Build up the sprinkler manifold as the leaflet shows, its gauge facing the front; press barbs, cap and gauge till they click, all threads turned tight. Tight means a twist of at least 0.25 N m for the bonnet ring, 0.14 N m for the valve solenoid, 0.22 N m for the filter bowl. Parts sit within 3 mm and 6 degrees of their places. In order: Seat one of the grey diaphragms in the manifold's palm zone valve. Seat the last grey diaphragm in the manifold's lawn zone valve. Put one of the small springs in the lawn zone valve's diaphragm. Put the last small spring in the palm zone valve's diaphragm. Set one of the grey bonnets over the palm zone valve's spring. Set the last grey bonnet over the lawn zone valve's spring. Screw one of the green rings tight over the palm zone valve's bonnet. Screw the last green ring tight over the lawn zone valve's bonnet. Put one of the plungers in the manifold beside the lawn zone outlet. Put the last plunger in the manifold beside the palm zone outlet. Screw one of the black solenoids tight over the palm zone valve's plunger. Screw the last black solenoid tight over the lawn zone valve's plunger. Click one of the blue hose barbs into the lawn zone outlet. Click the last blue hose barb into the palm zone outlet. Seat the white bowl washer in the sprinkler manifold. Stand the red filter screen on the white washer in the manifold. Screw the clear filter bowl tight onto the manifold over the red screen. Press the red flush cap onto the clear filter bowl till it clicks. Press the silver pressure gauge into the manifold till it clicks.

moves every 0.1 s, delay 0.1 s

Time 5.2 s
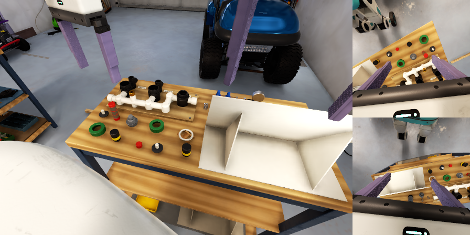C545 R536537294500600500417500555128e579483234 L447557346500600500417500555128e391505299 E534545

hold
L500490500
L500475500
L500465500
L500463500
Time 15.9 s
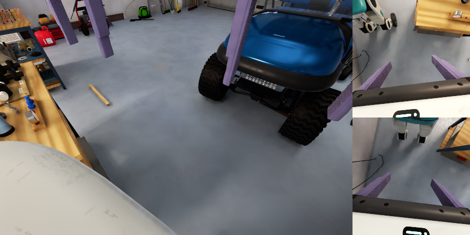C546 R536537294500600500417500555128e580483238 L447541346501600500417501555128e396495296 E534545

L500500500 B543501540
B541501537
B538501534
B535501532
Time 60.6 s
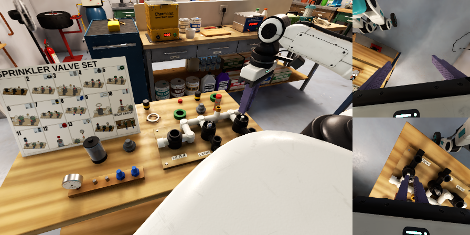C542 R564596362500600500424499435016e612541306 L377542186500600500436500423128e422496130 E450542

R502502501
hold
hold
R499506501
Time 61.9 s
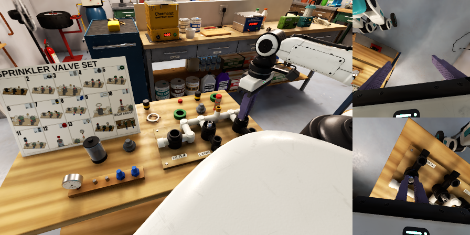C542 R564604363500600501424500436016e612541305 L377542186500600500436500423128e422496130 E450542

hold
hold
hold
R500498500
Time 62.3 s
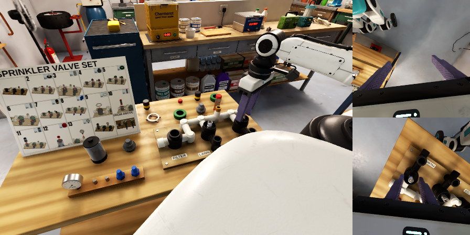C542 R564604363500600501424500436046e612541305 L377542186500600500436500423128e422496130 E450542

R500492500
R499485501
R492485506
R484488512
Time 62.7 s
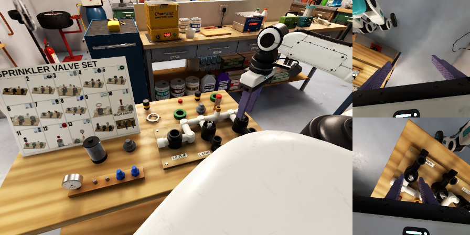C542 R563599363500600501423500436046e612541306 L377542186500600500436500423128e422496130 E450542

R475490520
R467492526
R463496530
R462500532
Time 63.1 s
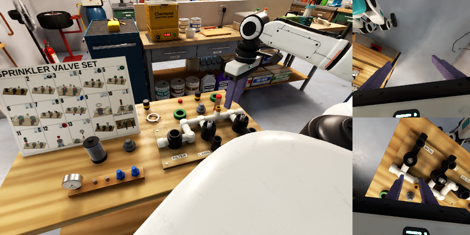C542 R551595373500600500424500436046e605539317 L377542186500600500436500423128e422496130 E450542

R463504533
R466509533
R470515531
R475520528
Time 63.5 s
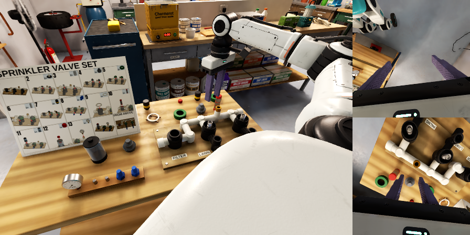C542 R534599389500600499423500436046e585539335 L377542186500600500436500423128e422496130 E450542

R484522520
R491521513
R497513506
hold
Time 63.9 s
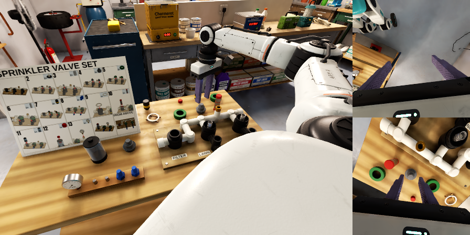C542 R528607395500600500424500436046e579540339 L377542186500600500436500423128e422496130 E450542

hold
hold
R501512501
R501524501
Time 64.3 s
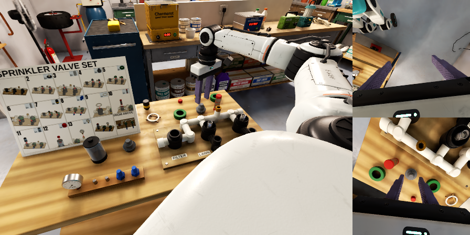C542 R529608395500600501424500436046e579540339 L377542186500600500436500423128e422496130 E450542

R500526500
R500522500
R500513500
hold
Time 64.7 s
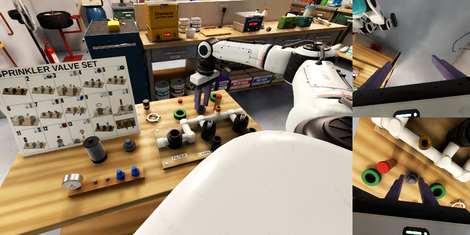C542 R529618395500600500424500436046e579542339 L377542186500600500436500423128e422496130 E450542

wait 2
R500499500500500500460
R500500500500500500460
R500500500500500500460
hold
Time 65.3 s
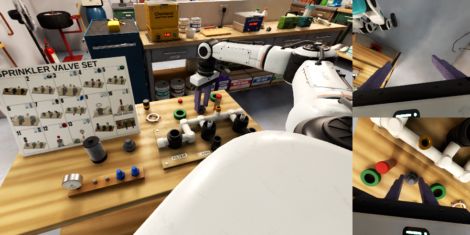C542 R529618395500600500424500436046e579542339 L377542186500600500436500423128e422496130 E450542

R500500500500500500460
R500500500500500500490
R501492500500500500490
R501479500500500500490
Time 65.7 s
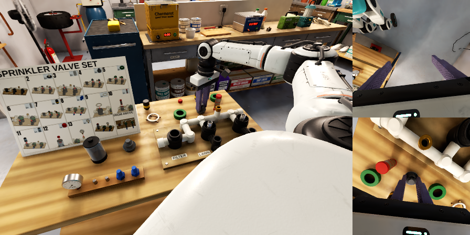C542 R529617395500600500424500436029e579542339 L377542186500600500436500423128e422496130 E450542

R504466497
R510457492
R517456486
R523460479
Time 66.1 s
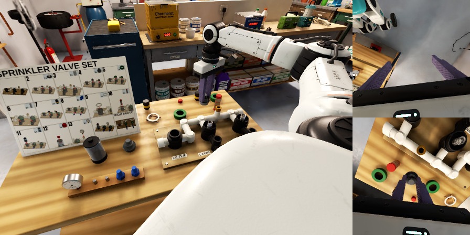C542 R532602393500600501424501436029e582540337 L377542186500600500436500423128e422496130 E450542

R528467474
R533476470e530502476 Le500500500
R536485467
R537494465
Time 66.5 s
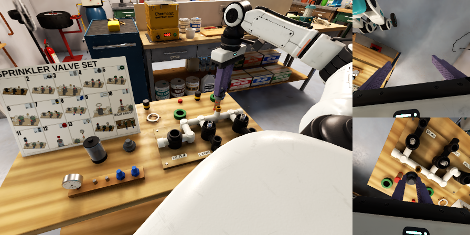C542 R545589381500600502423501436029e594539329 L377542186500600500436500423128e422496130 E450542

R536501465498499500500
R533507468
R527511474499500500500e522497468
R519512482
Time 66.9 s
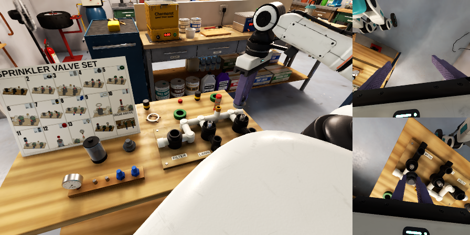C542 R560590367499600501424500435029e607541313 L377542186500600500436500423128e422496130 E450542

R511509490
hold
hold
hold
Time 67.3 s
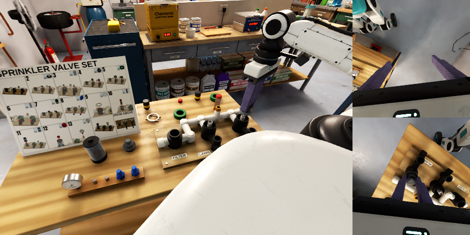C542 R564593363499600500424500435029e612540306 L377542186500600500436500423128e422496130 E450542

R500501500
R500506500
R500516499
R499521499
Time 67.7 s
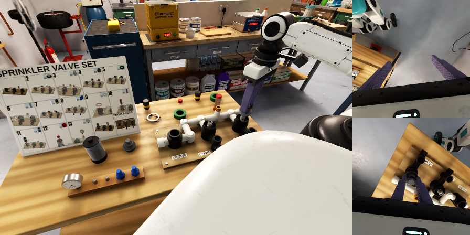C542 R564595363500600500424500435029e612540306 L377542186500600500436500423128e422496130 E450542

R499521500
R500515500
R500506500
R500501500
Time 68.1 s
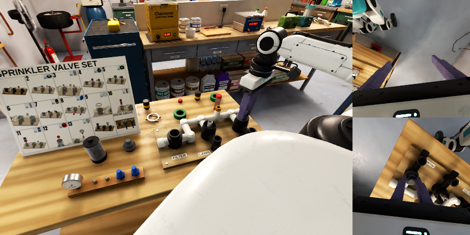C542 R564602363500600500424500435029e612540305 L377542186500600500436500423128e422496130 E450542

hold
hold
R500501500500500500517
hold
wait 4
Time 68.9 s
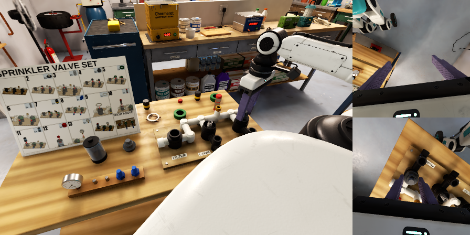C542 R564603363500600500424500435046e612540305 L377542186500600500436500423128e422496130 E450542

R500493500
R500483500
R498479500
R495483499
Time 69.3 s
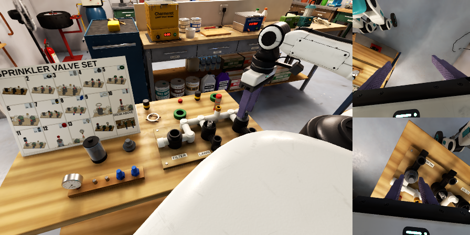C542 R564598363500600500424500435046e612540305 L377542186500600500436500423128e422496130 E450542

R486487497
R473489494e492501516
R462491492e487501522
R455492490e483500526
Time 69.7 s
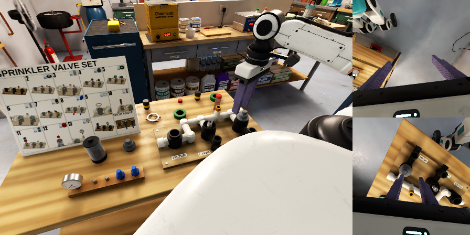C542 R555592361500600500424500435046e610539309 L377542186500600500436500423128e422496130 E450542

R452494489e480499529
R452497489
R451499490
R450500490
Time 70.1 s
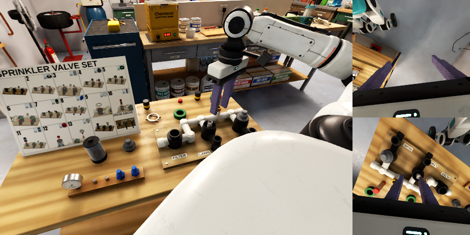C542 R534590356500600501424500435046e601539321 L377542186500600500436500423128e422496130 E450542

R450501489
R451502489
R451504490
R451505491
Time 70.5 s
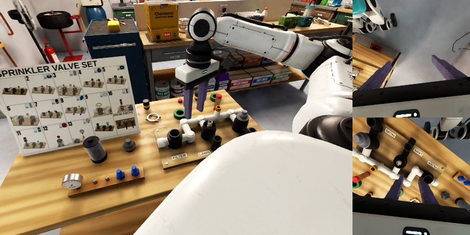C542 R512590351500600500424500435046e586538335 L377542186500600500436500423128e422496130 E450542

R451507490
R451508490e456499517
R452509491e456498514
R452510491e456500511 Le500499500
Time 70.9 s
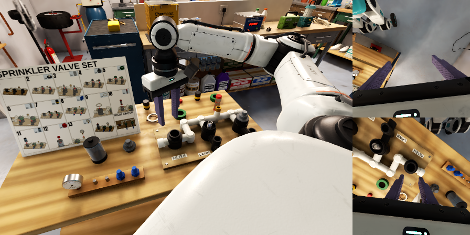C542 R488595346500600500424500435046e562539346 L377543186500600500436500423128e422497130 E450542

R452513490e455504509
R453514491e455504506
R455515491
R459516492
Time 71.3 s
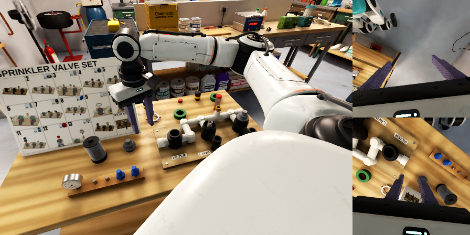C542 R469600343500600500424500435046e546539348 L377542186500600500436500423128e422496130 E450542

R467517494
R478516496
R488511498
hold
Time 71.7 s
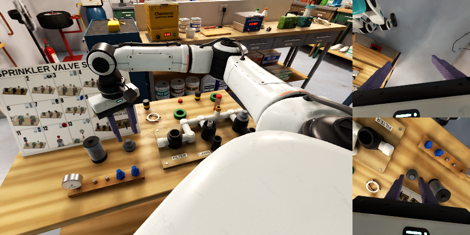C542 R457607340500600500424500435046e532542347 L377542186500600500436500423128e422496130 E450542

hold
R500500501
hold
hold
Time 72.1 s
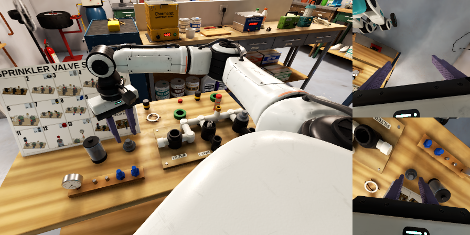C542 R456607340500600500424500435046e531543347 L377542186500600500436500423128e422496130 E450542

R500511500
R500523501
R500526501
R500521500
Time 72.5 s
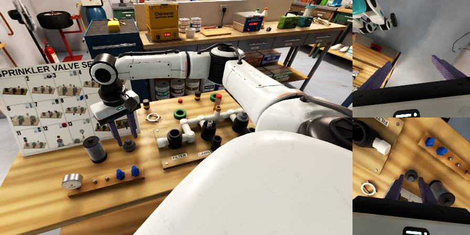C542 R456614340500600500424500435046e531545347 L377542186500600500436500423128e422496130 E450542

R500512499
R499504500
hold
hold
R500500500500500500460
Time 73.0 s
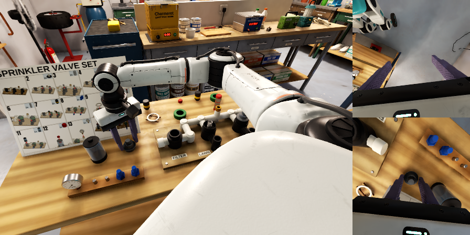C542 R456618340500600500424500435046e531548347 L377542186500600500436500423128e422496130 E450542

R500500500500500500460
R500500500500500500460
R500500500500500500460
R500500500500500500490
R500500500500500500490
